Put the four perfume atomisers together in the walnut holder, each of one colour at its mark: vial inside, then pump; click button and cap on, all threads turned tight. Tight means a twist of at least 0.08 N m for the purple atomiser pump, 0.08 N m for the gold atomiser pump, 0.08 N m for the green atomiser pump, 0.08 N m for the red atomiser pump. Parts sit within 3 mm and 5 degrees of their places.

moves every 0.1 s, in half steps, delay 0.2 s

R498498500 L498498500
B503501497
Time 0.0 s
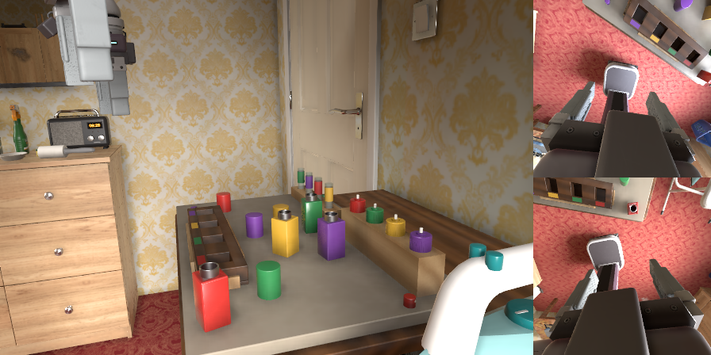C513 R453496353500600500555500417094e422377342 L429507427499600500555501417094e391392419

B512503489
B525505479
B537507469
B546508461
B553509454
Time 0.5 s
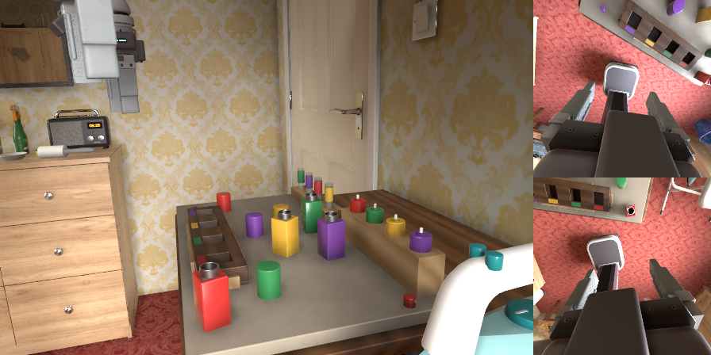C513 R456496353500600500552500414094e425377343 L436506428499600500552501414094e397392422

B558510451
B559510450
B557510451
B552509455
B545508461
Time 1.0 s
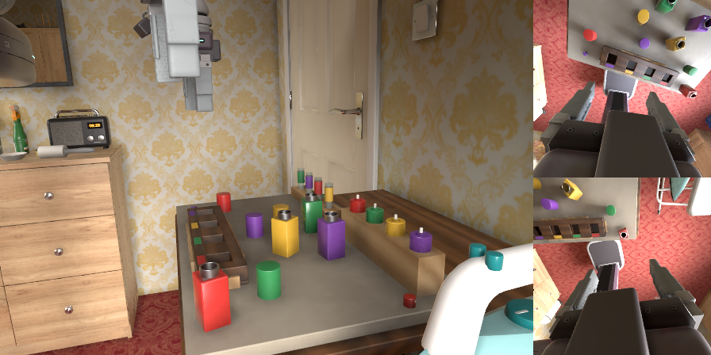C513 R477496355500600500536500407094e443377350 L471507432499600500536500407094e428392432

R493498497 B535506470
B524505480
B511502490
hold
hold
